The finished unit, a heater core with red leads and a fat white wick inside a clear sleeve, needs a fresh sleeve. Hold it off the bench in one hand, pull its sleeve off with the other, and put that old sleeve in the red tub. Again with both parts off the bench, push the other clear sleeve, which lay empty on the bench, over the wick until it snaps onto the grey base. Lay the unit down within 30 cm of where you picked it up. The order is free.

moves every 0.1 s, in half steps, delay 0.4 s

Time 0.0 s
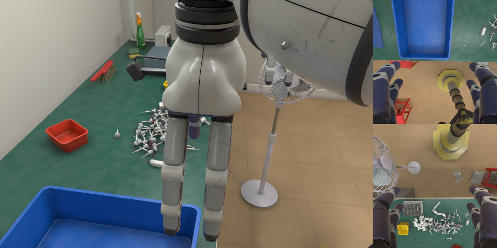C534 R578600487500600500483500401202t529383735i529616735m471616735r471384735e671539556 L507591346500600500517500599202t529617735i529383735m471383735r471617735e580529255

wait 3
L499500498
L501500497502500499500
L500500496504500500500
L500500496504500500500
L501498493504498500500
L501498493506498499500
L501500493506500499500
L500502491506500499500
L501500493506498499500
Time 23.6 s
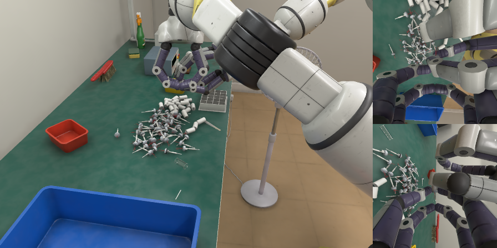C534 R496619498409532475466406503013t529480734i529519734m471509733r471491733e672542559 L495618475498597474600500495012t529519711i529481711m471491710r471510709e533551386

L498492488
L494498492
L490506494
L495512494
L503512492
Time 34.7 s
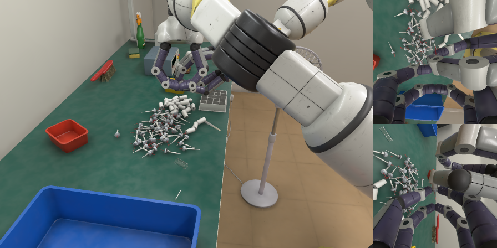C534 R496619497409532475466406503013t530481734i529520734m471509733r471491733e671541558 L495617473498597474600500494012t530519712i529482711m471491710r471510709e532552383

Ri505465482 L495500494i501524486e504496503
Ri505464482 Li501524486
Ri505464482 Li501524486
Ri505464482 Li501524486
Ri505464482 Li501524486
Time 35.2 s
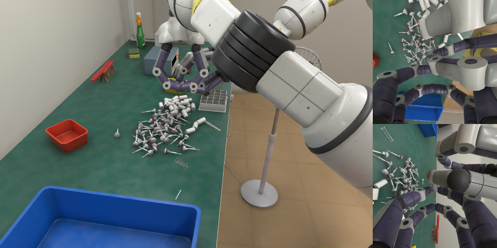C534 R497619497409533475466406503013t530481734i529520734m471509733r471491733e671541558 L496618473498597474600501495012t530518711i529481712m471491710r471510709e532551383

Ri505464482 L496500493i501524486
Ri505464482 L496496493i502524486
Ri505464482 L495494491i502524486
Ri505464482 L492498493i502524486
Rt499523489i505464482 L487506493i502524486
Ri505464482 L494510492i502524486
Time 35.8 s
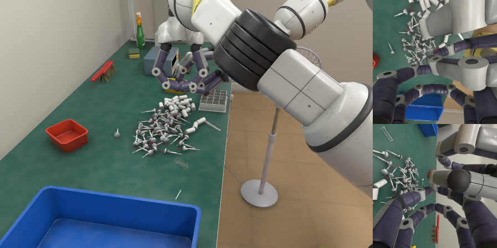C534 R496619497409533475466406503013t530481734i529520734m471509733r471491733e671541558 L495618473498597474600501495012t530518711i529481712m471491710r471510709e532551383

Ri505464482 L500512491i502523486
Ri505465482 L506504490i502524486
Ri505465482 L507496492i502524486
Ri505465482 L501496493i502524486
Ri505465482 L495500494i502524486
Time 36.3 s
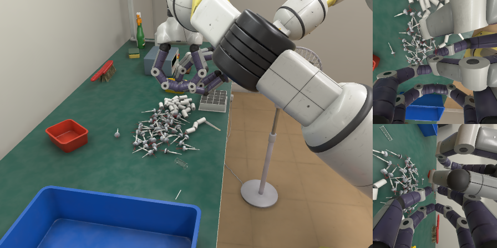C534 R496620497409533475466406503013t529480734i529519734m471509733r471491733e671541558 L495618473498597474600500494012t530519711i529481711m471491710r471510709e532551383

Ri505464482 L493502495i502524486
Ri505464482 Li502524486
Ri505464482 Li502524486
Ri505464482 Li502524486
Ri505464482 Li502524486
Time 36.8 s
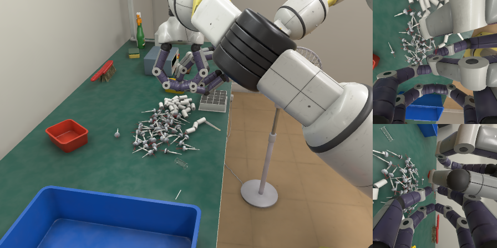C534 R496619497409533475466406503013t529481734i529519734m471509733r471491733e672541558 L495618473498597474600501495012t530519711i529481711m471491710r471510709e532551383

Ri505464482 L497502490i502524486
Ri505464482 L496500488i502524486
Ri505465482 L495500487i502524486
Ri505465482 L496502488i502524486
Ri505464482 L496502488i502524486
Ri505465482 L496502488i502524486
Ri505464482 L496500488i502524486
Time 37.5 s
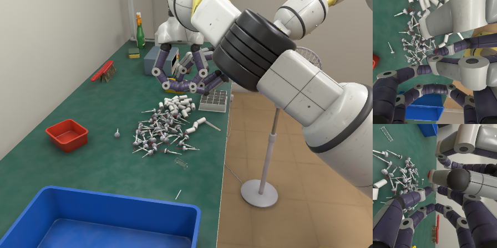C534 R496619497409532475466406503013t529481734i529519734m471509733r471491733e671541558 L495618473498597474600501495012t530519711i529481711m471491710r471510709e532551382

Ri505464482 Li502524486
Ri505465482 Li502524486
Ri505465482 Li502524486
Ri505465482 Li502524486
Ri505465482 L502500499i502524486
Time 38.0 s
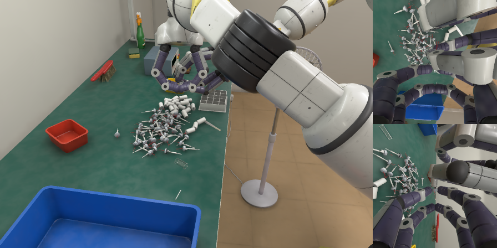C534 R496619498409532476466406503013t528480734i529519734m471509733r471491733e672541558 L495618471498596474600501495012t530518711i529481712m471491710r471510709e531551381

Ri505465482 Li502524486
Ri505465482 L502500499i502524486
Ri504465482 Li502524486
Ri504465482 Li502524486
Ri504465482 L500500500i502524486
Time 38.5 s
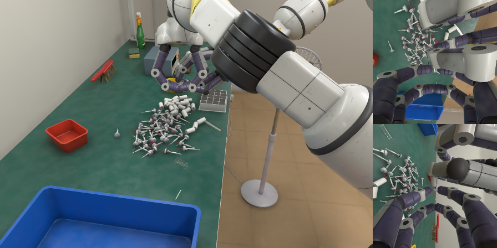C534 R496619498409532476466406503013t528481734i529519734m471509733r471491733e672541559 L495618471498596474600500495012t530518711i529481712m471491710r471510709e531551381

Ri504465482 Li502524486
Ri504465482 Li502524486
Ri504465482 L502500499i502524486
Ri504465482 Li502524486
Ri504465483 Li502524486
Ri504465483 L500500500i502524486
Ri504465482 Li502524486
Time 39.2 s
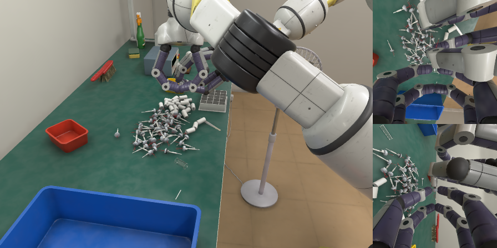C534 R496619498409532476466406503013t528481734i529519734m471509733r471491733e672541559 L495618471498596474600501495012t530518711i529481712m471491710r471510709e531551381

Ri504465482 L501500497i502524486
Ri504465482 L501500488i502524486
Ri504465483 L499500480i502524486
Ri503465483 L499500480i502524486
Ri503465483 Li502524486
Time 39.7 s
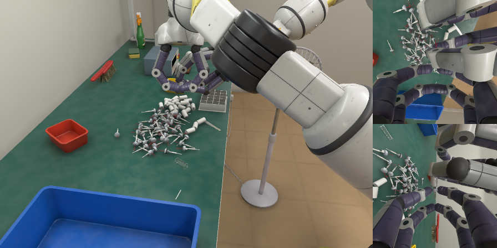C534 R496619498409532475466406503013t528480734i529519734m471509733r471491733e672541559 L496618470498596474600501495012t530518711i529481712m471491710r471510709e531551380

Ri503465483 Li502524485
Ri503465483 Li502525485
Ri503465482 Li502524485
Ri503465482 L497502495i502524486
Rt501515493i503478489m500465481r500535481 L496500500500500500500i502524486
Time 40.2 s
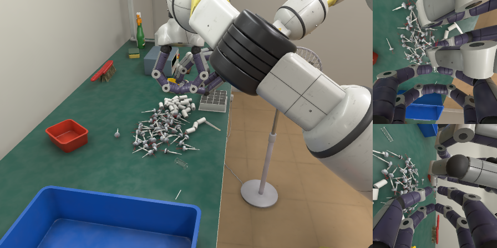C534 R496619496409533475466406503013t529481734i529519734m471509733r471491733e671541558 L496618468498597474600501495012t530518711i529481712m471491710r471510709e530550377

Ri503480490 Lt500482487i502523486
Ri503482491m500464481 L496500500i502523487
Rt501514493i500479489r500536481 Li502523487
Li502523487
Li502523487
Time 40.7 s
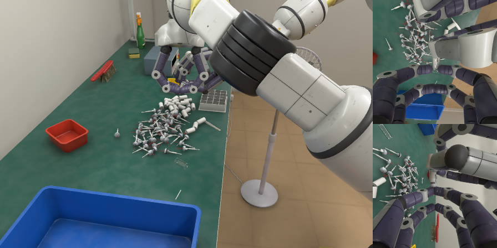C534 R496619498408532476466406503000t528492729i529504728m471509733r471491733e672541559 L496618468498596474600500493012t530519712i529482711m471491710r471510709e530550377

Rt500515493r500537481 L500500500i502523487
Ri500478489m500463481 L503500501i502523487
Rt500497502i500503503m500493498r500507498 L503498501i502523487
Rt500506497i500490497m500479490r500520490 Li502523487
Rt500500501i500501502m500490496r500510496 Li502523487
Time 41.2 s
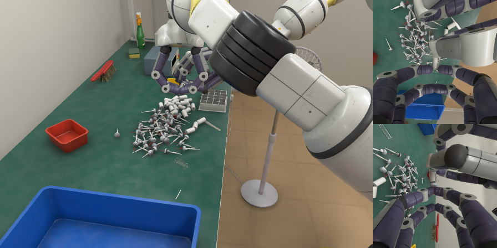C534 R496619498408532476466406503000t530491730i529505729m471509734r471491733e672541559 L495618467498596474600500493012t530519712i529482711m471491710r471510709e530550377

Rt500508497i500488494m500477489r500523489 Li502523487
Rt500517491i500476486m500464480r500536480 Li503523487
Ri500475485m500463479r500537479 L503500501i503523487
Rt500519490i500473485m500462479r500538479 L504500498i503523487
Ri500474486 L503500489i503523487
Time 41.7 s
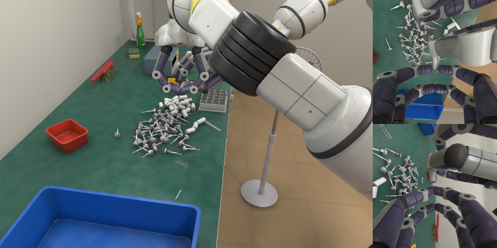C534 R496619498408532476466406503000t529491731i529504730m471510735r471490734e672541559 L496618467498596474600500494012t530519712i529482711m471491710r471510709e530550377

Rt500518492i500477489m500465482r500535482 L499500480i503523487
Rt500520491i500475487m500464481r500536481 L498500483i503523487
Rt500521489i500473485m500462479r500537479 Li503524486
Rr500538479 Li503524486
Ri500472485 Li503524486
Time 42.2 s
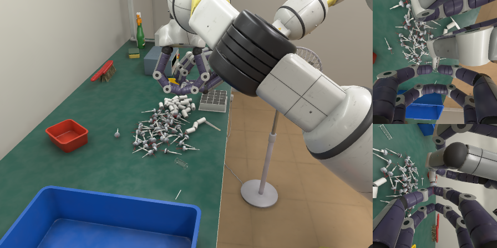C534 R496619498409532476466406503000t529489732i529505730m471510734r471491734e672541559 L497618467498596473600501494012t530519712i529481712m471491710r471510709e529550376

Li503524486
R500500500t500521489i500473485m500464480r500536480 L500500500500500500500i503524486
Rt500510494i500488493m500480489r500520489 Li503524486
Rt500493499i500510501m500505497r500495497 Li503524486
Rt500484501i500522504m500519500r500481500 Li503524486
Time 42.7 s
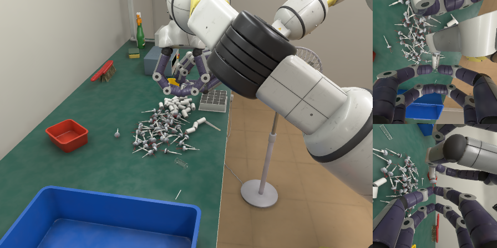C534 R496619498409532476466406503000t529488733i529506731m471510734r471491734e672541559 L497618465498596474600500494012t530518712i529481712m471491710r471510709e529550373

Rt500484502i500522504m500519501r500480501 Li503524486
Rt500490502i500515503 Li503524485
Ri500505501m500505501r500495501 Li503525485
Li503525484
Rt500501500 Li503525484
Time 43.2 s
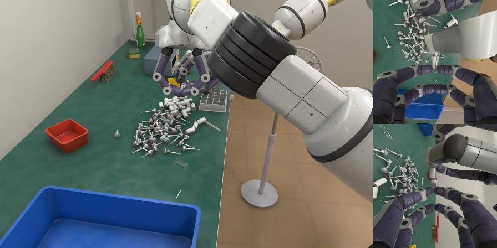C534 R496619498409532476466406503008t529481733i529514732m471515732r471486732e672541559 L497618465498596474600501494012t530518711i529481712m471491710r471510709e529550373

Ri500499500m500499500r500501500 Li503525484
Li503525484
Li503525484
Rt500501500i500499500m500499500r500501500 Li503525484
Lt500484490i503526484
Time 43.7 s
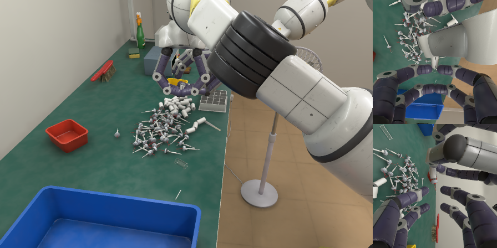C534 R496619498409532475466406503032t529471735i529529735m471529735r471471735e672541559 L497618465498596474600500494012t530518710i529481713m471491710r471510709e529550373

Li503526484
R501500497 Li503526484
R502500495 Li503526484
R504500491503502501500 Li503526484
R504498487504502500500 Li503526484
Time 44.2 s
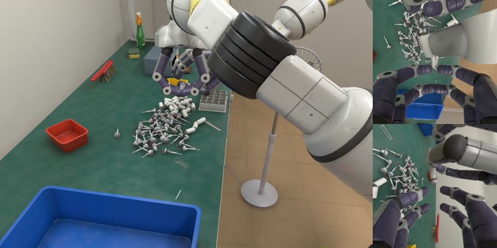C534 R496619498409532475466406503029t529473735i529527735m471528735r471472734e672541559 L497618465498596474600500494012t530518710i529481713m471491710r471510709e529550373

R506498481504502500500 Li503526483
R506500481504502498500 Li503526483
R506500481504502500500 Li503526483
R506498481504502500500 Li503526483
R506500486504502498500e498482479 Li503526483
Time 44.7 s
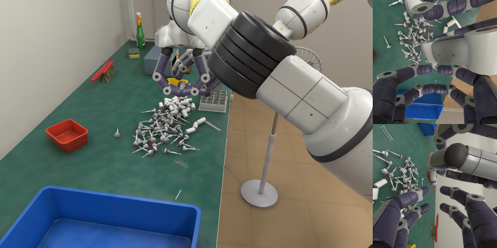C534 R497619496408532477466406502029t529473735i529527735m471528735r471473734e672539557 L497618465498596474600500494012t530518710i529481713m471491710r471510709e529550373

R504498491504502498500e499490489 Li503526483
R502500495e500496496 Li503526483
Re499500498 Li503526483
Li503526482
Li503526482
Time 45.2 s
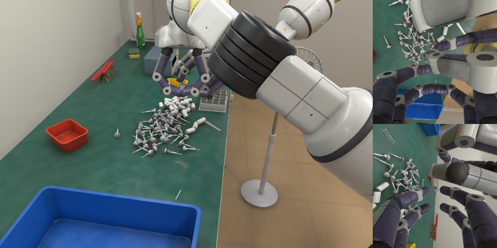C534 R499619492408534479466406499029t529473735i529527735m471528735r471473734e671534551 L497618464498596474600500494012t530518710i529481713m471491710r471510709e529550373

Li503526482
Li503526483
Li503526482
Lt499487492i503522485m500520488r500480488
Lt499489493i503520487m500517490r500483490
Lt500490494i503518488m500516491r500484491
Lt500491495i503516490m500514493r500486493
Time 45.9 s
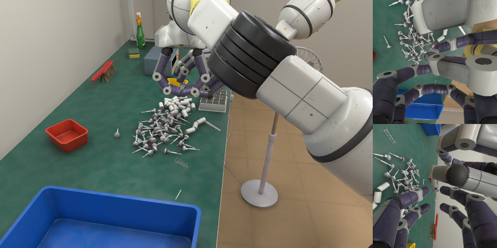C534 R499619491408534480466406499029t529473735i529527735m471528735r471473734e671534550 L497618465498596474600500494012t530518710i529481713m471491710r471510709e529550373

Lt500493496i503512492m500511495r500489495
Li503512492
Li503512492
Li503513493
Rt500501500i500499500m500499500r500501500 Li503513493
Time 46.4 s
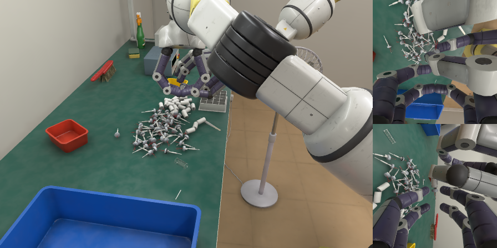C534 R499619491408534480466406499029t529473735i529527735m471528735r471473734e671534550 L497618465498596474600500494012t529518711i529481712m471490710r471510710e529550373

Rt500505500i500495500m500495500r500505500 Li503512493
R498500501 Li503512493
Rt500505500i500495500m500495500r500505500 Li503513493
Rt500505500i500495500m500495500r500505500 Li503513493
Rt500505500i500495500m500495500r500505500 Li503512493
Rt500499500i500499500m500495500r500505500 Li503512493
